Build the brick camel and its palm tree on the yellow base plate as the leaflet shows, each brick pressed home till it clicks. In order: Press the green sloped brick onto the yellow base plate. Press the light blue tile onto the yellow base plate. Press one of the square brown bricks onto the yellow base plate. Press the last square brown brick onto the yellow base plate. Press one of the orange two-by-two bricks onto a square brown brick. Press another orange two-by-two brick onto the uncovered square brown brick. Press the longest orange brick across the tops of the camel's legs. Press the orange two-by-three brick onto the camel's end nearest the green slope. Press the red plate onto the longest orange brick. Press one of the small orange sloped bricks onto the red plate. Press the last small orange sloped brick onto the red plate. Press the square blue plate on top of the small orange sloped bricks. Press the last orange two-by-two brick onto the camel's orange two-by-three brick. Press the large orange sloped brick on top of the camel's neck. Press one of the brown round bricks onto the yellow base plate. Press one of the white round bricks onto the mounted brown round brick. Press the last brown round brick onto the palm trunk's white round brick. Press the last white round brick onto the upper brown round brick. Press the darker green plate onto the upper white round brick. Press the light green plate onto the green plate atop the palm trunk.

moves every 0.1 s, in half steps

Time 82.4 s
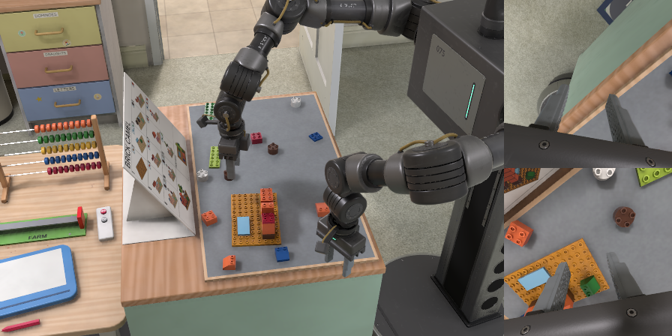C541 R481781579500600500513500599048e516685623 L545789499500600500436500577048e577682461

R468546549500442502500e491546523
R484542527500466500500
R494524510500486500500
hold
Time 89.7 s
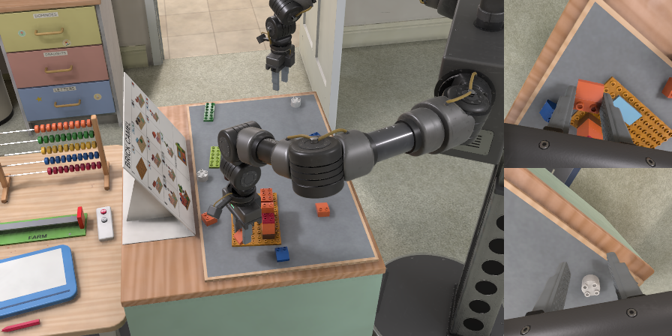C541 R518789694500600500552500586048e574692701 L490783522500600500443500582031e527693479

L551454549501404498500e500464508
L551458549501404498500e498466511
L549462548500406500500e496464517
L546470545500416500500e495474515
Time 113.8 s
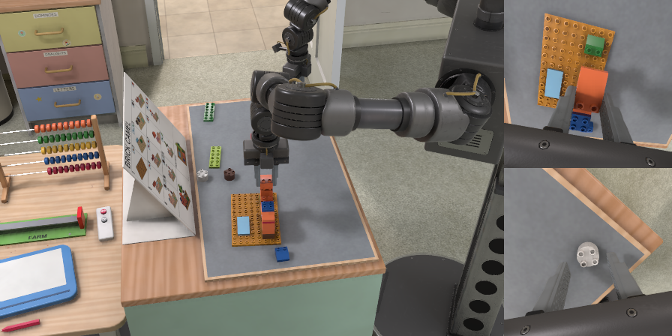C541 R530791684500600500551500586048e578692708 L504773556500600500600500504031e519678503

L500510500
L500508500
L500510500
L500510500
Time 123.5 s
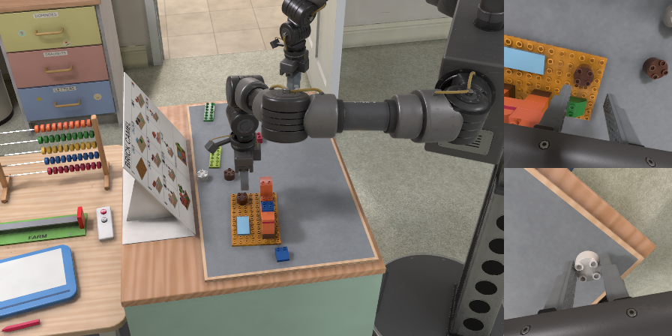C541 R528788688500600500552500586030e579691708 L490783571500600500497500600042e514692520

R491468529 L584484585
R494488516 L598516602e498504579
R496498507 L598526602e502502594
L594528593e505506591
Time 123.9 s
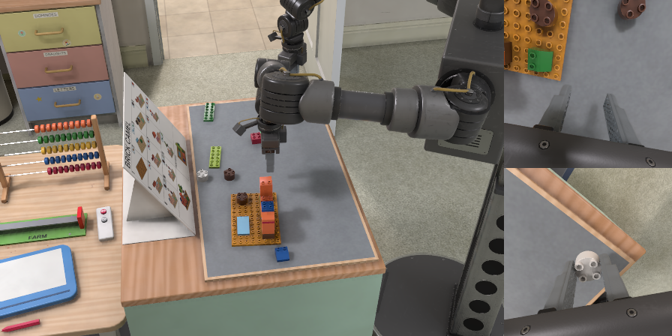C541 R527785691500600500552500586030e579688709 L509785591500600500497500600042e514690533

L584524583e508516584
L564522563e510518569
L543514543e510512549
L522510522e506510525
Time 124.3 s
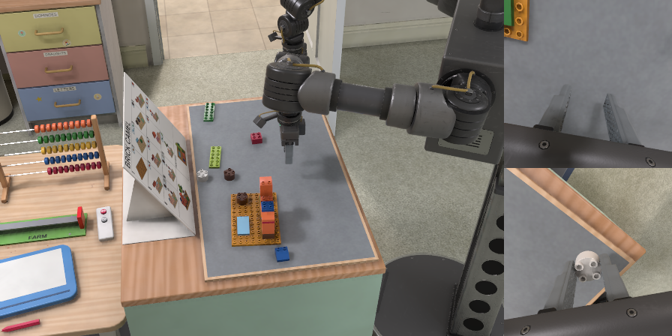C541 R527785691500600500552500586030e579688709 L521789602500600500497500600042e515693547

L508502508
hold
hold
hold
B500500502
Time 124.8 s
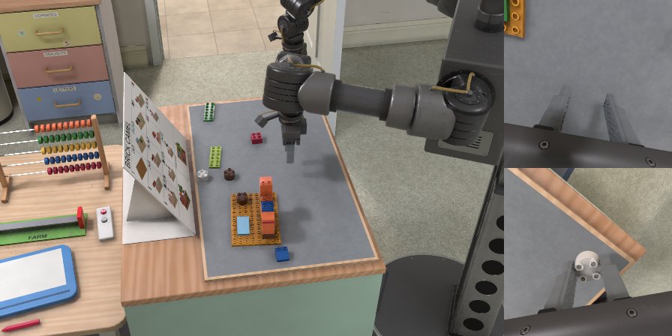C541 R527785691500600500552500586030e579689709 L521789603500600500497500600042e515693548

B500500510
B500500521
R499498496 L499500496 B500500533
B500500543
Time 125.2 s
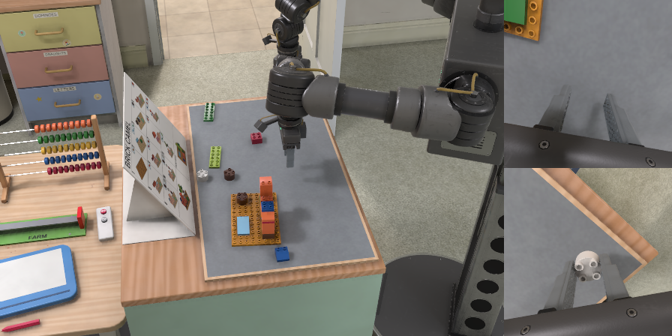C541 R522785685500600500547500588030e573689705 L520789596500600500492500600042e517693541

B500500553
R499500496 B500500561
R500500498500498500500 L501500498 B500500567
R500500498 B500500573
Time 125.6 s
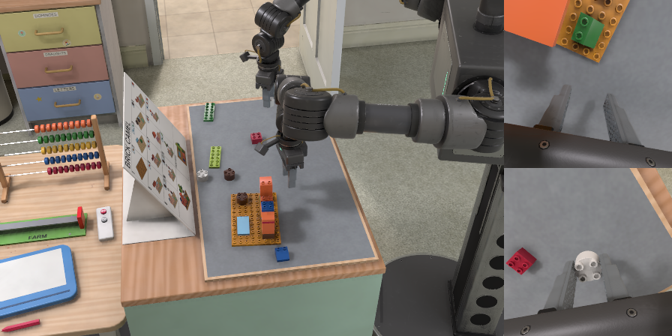C541 R506785661500600500531500595030e552689690 L520789573500600500475500597042e527693519

R500498498 B500500577
B500500580
B500500582
B500500580
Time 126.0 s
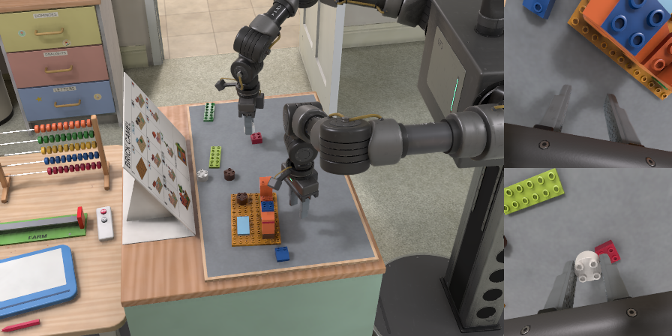C541 R491785626500600500507500600030e530689665 L526789544500600500453500588042e545693493

B500500578
B500500573
B500500568
B500500561
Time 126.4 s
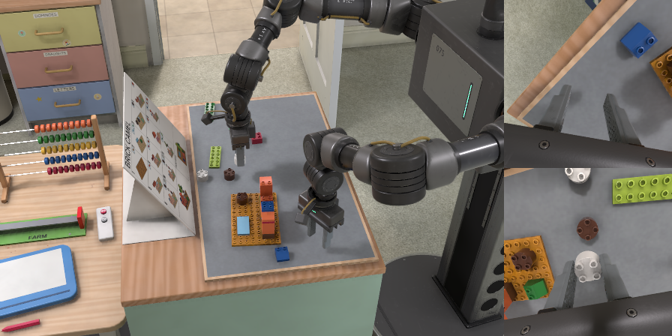C541 R486785590500600500485500599030e515689637 L537789518500600500435500576042e567693472

B500500553
R500500502 B500500543
B500500533
R499500504 L499498502 B500500522
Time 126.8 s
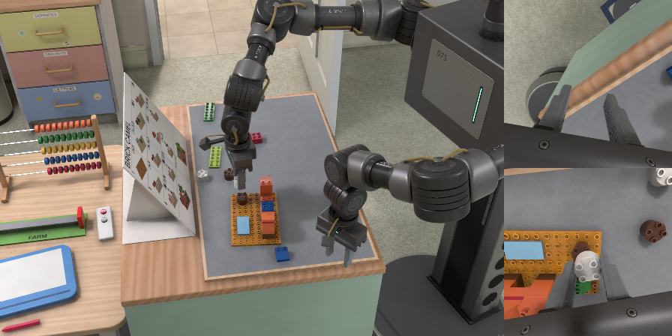C541 R486785569500600500472500596030e509689619 L547789504500600500425500566042e583693463

B500500510
R499500506498502500500 L497500505
hold
hold
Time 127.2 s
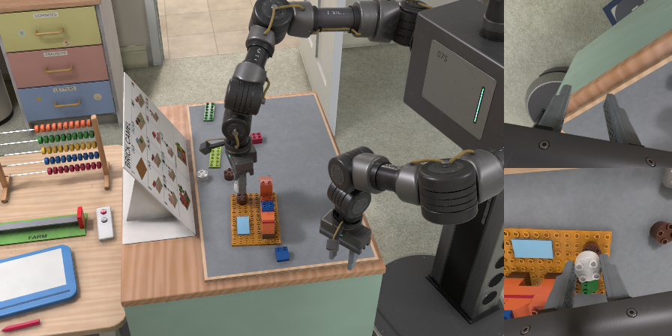C541 R486785567500600500471500596030e508689618 L548789503500600500424500565042e584693462

hold
hold
R503506503500516500500
R506514507502532500500
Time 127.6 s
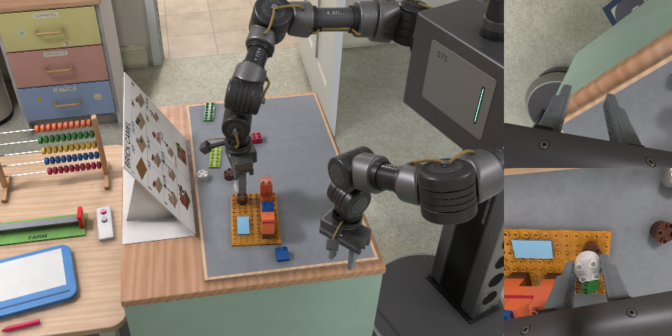C541 R486785567500600499474501597030e508689618 L548789503500600500424500565042e584693462

R506520509502536500500
R503518505502530500500
R502512501500520500500
R502506500500510500500
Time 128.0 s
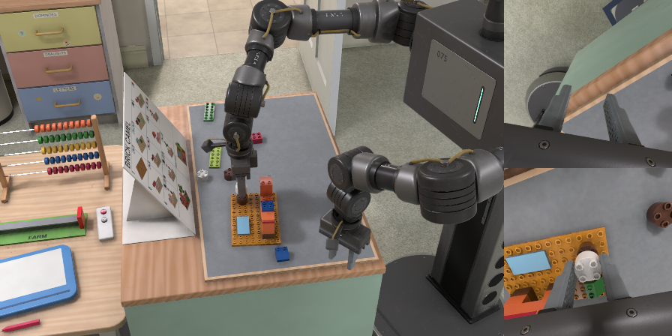C541 R487789568500600500495500600030e508692619 L548789503500600500424500565042e584693462

R502502501500504500500
hold
hold
R500500500
hold
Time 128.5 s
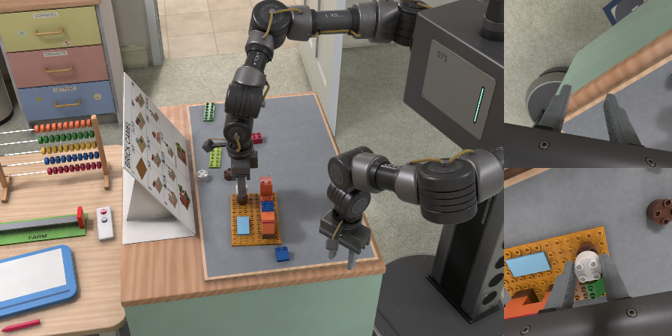C541 R487789568500600500497500600030e507693619 L548789503500600500424500565042e584693462

R500506500
R500516498
R500520498
R500518498
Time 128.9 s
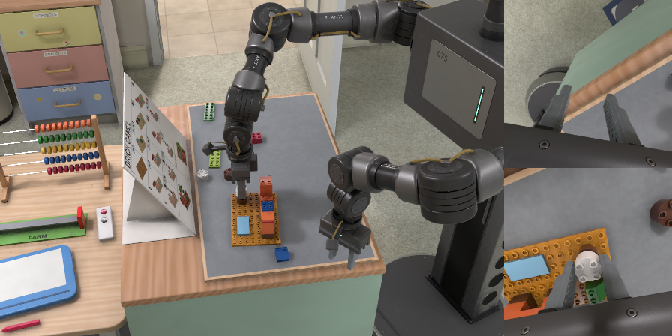C541 R487792568500600500497500600030e507695618 L548789503500600500424500565042e584693462

R500512500
R502510500
R502510500
R502512501
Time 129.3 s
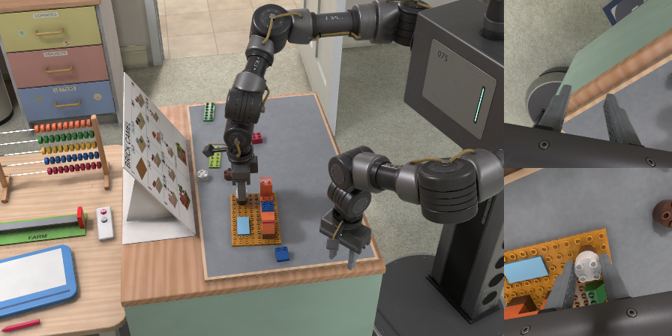C541 R487793568500600500496500600030e507696618 L548789503500600500424500565042e584693462

R500512502
hold
R500508502
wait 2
R500506500
R500502500
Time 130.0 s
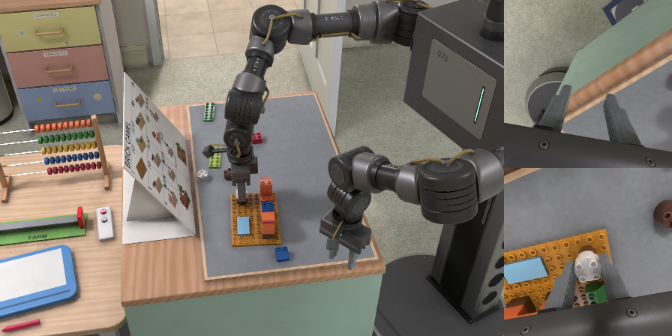C541 R487794568500600500496500600030e507696618 L548789503500600500424500565042e584694462

R500500500
R500500500500500500512
hold
hold
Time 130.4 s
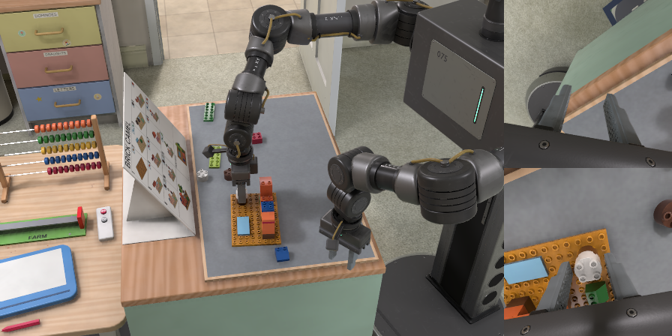C541 R487794568500600500496500600042e507696618 L548789503500600500424500565042e584693462

R500498500
R500494500
R500478500
R499460504500498500500
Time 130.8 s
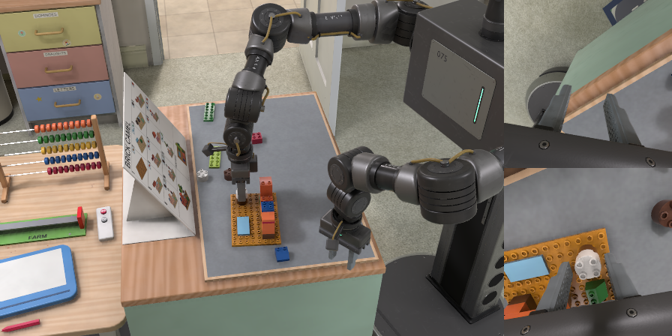C541 R487791568500600500496500600042e507695618 L548789503500600500424500565042e584693462

R492448525500482500500
R483448551500462500506
R471472585500442500500
R467502603500428500500
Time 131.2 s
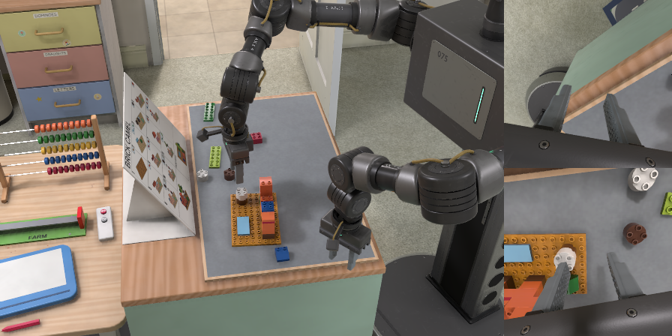C541 R483783579500600500468500595048e507688627 L548789503500600500424500565042e584693462

R467526603500430500500
R471534583500440500500e500514560
R480534554500458500500e499522539
R489530533500474500500
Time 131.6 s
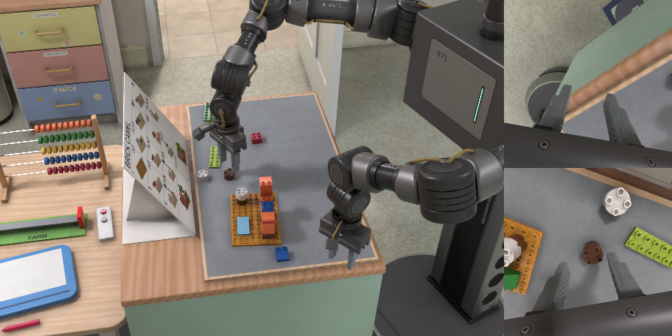C541 R478790594500600500436500577048e507690639 L548789503500600500424500565042e584693462

R497520513
R499508504
hold
hold
R502516500
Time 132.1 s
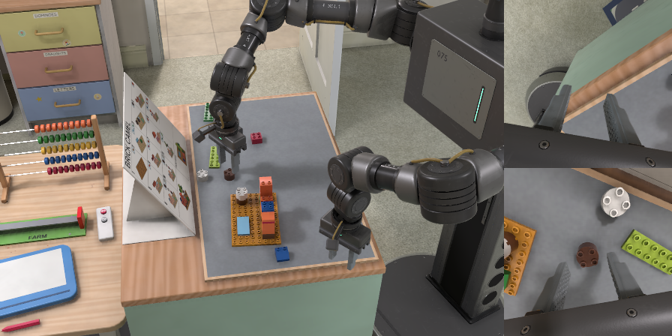C541 R478792595500600500434500575048e507691640 L548789503500600500424500565042e584693462

R501532498
R500542500
R498536499
R500524500
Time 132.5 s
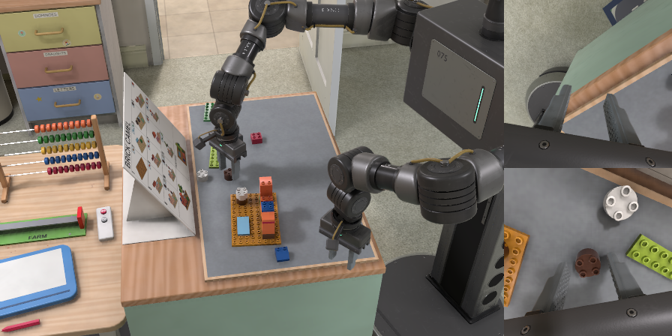C541 R478798595500600500434500575048e507696638 L548789503500600500424500565042e584693462

R502510500500500500460
R500504500500500500460
R500502500500500500460
R500500500500500500460
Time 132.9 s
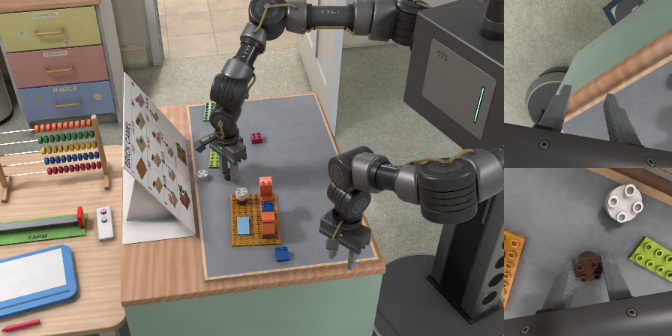C541 R478800595500600500434500575031e506697638 L548789503500600500424500565042e584693462

hold
hold
R500496500
R503474495500504500500
R506450484500512500500
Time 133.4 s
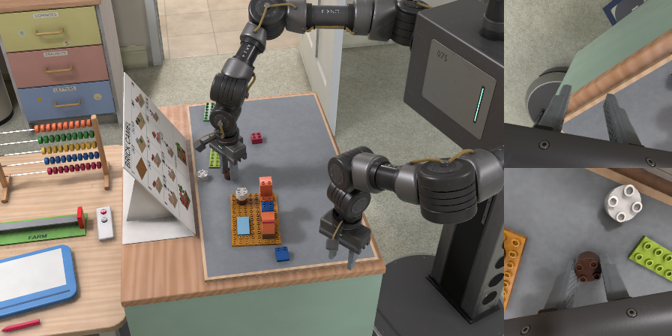C541 R478798595500600500435500576030e506696638 L548789503500600500424500565042e584693462

R518432448500536500500
R530430412500562500500
R539440390502576500500e501478428
R538458392502576500500e503490419
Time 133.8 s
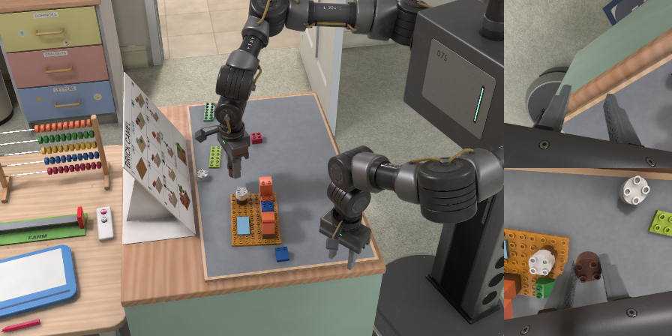C541 R483785581500600500465500594030e507691631 L548789503500600500424500565042e584693462

R527484417500558500500e504500437
R519502450500538500500
R509508477500520500500
R504506489500510500500
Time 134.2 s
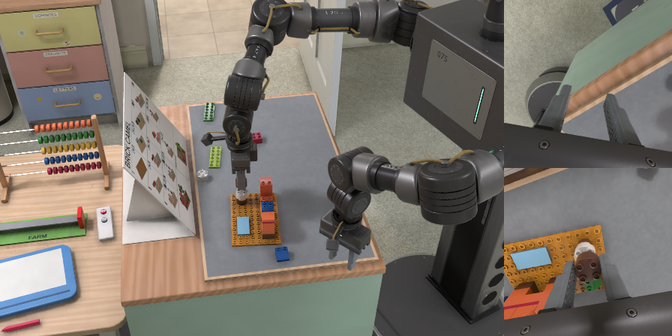C541 R487784568500600500495500600030e507691621 L548789503500600500424500565042e584693462

hold
hold
hold
hold
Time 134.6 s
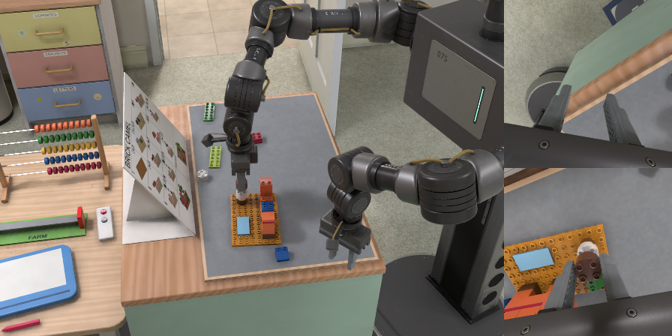C541 R487784568500600500496500600030e507692620 L548789503500600500424500565042e584693462

R500510500
R500520500
R500522500
R500516500
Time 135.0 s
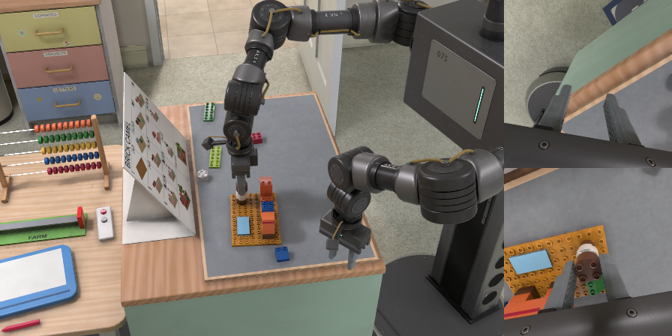C541 R487787568500600501496499600030e507694620 L548789503500600500424500565042e584693462

R500510498
R500508500
R500510500
R500512500
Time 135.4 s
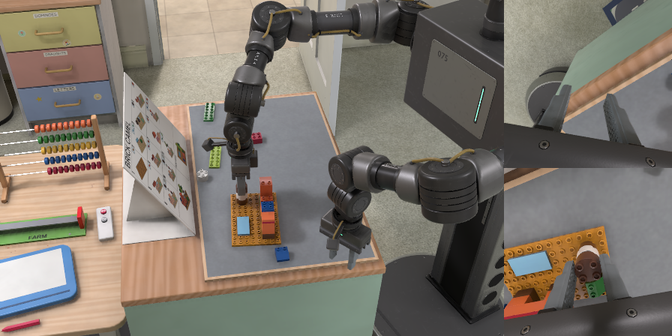C541 R487788568499600500496500600030e507694619 L548789503500600500424500565042e584693462

R500512500
hold
hold
R500506500
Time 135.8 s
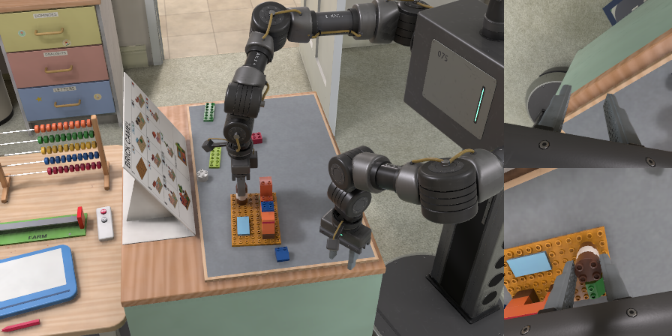C541 R487789568500600500496500600030e507695619 L548789503500600500424500565042e584693462

R500502500
R500500500
R500500500500500500512
hold
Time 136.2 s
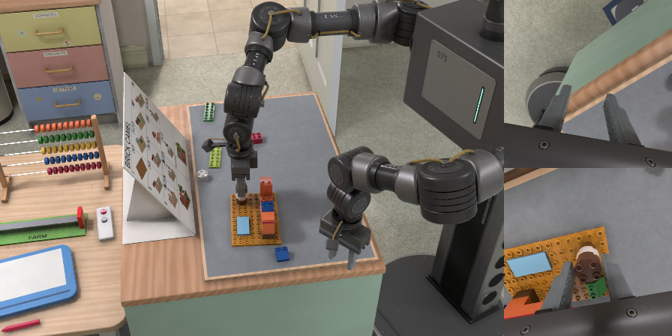C541 R487789568500600500496500600042e507695620 L548789503500600500424500565042e584693462

R502498500
hold
R500494500
R500474500
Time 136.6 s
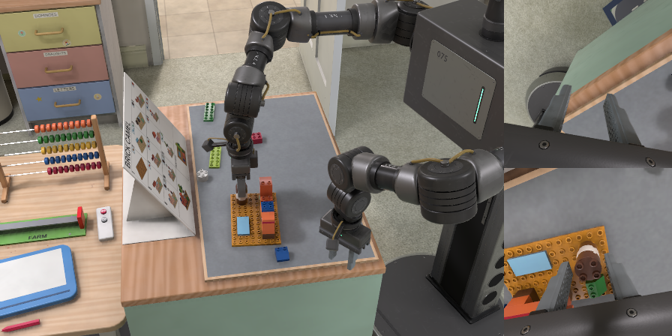C541 R487788568500600500496500600042e507694620 L548789503500600500424500565042e584693462

R499454502500506500500
R487452513500538500500
R475468524500574500506e500478518
R466486531500596500500e499492521
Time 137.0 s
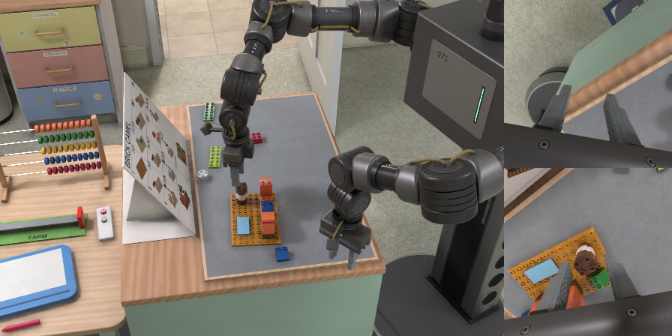C541 R484780571500600500528500596042e507690622 L548789503500600500424500565042e584693462

R465498533500602500500e498504517
R465506535500604500500e498506517
R465506533500606500500e498508517
R465506533500606500500e498512517
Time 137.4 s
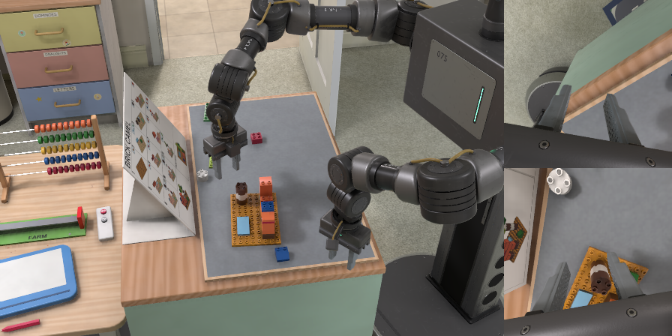C541 R477781577500600500584500554048e507691626 L548789503500600500424500565042e584693462

R465510535500606500500e498512511
R463512534500606500500e498510511
R463512534500606500500
R465514535500604500500
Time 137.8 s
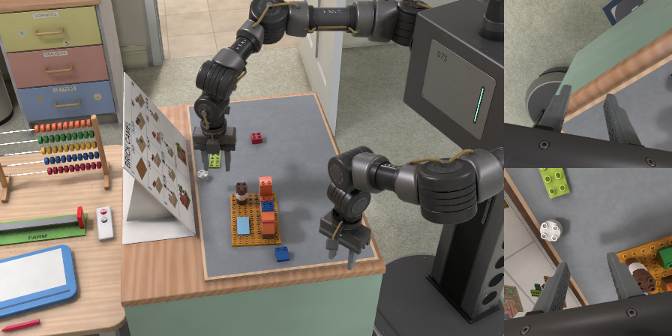C541 R470783584500600500599500484048e507694628 L548789503500600500424500565042e584693462

R465514533500604502500e498516507
R465516535502606501500e498516500
R465518533500606500500e501520498
R469524532500598500500e500526498
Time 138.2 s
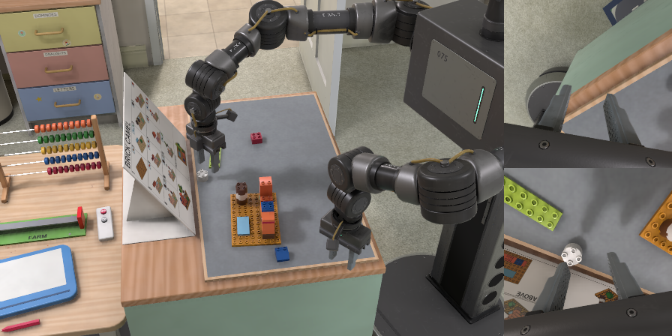C541 R463787591500600500565500424048e506698628 L548789503500600500424500565042e584694462

R470522528500586500500e500518492
R478522522500566500500
R485520514500544502500
R493514506500522502500
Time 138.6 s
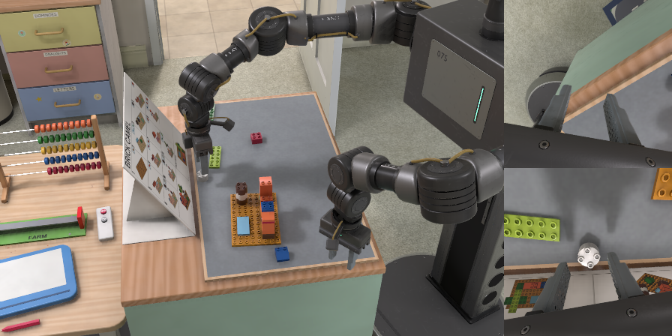C541 R459791595500600500528500404048e506702627 L548789503500600500424500565042e584693462

R496506501500508500500
R500500500500502500500
hold
hold
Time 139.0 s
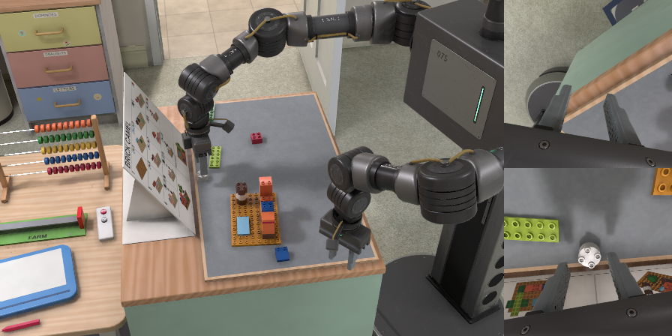C541 R458791595500600500526500404048e506703627 L548789503500600500424500565042e584693462

hold
R500516498500498500500
R501534496
R501542496
R500536500
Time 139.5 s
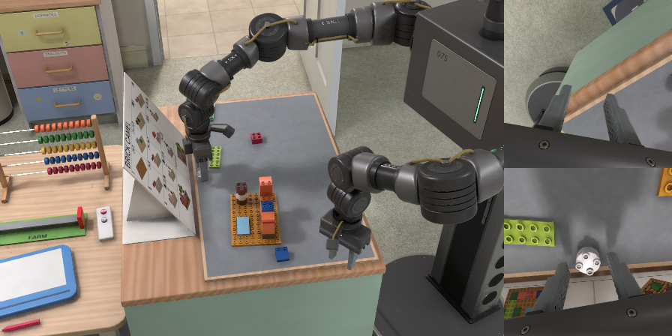C541 R458796594500600500527500404048e507706625 L548789503500600500424500565042e584693462

R500524500
R500512500500500500460
R500504500500500500460
R502500500500500500460
